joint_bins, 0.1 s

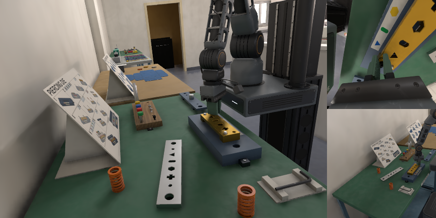R joints -37 18 139 0 23 88, 295 179 75, 0 0 -100, 78 63 0, 12. Torso joints 569. Base. Camera 592 870 371, -14 -93 -34, -98 19 -11

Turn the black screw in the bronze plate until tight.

129 129 127 130 128 170 0 128 128 128 128
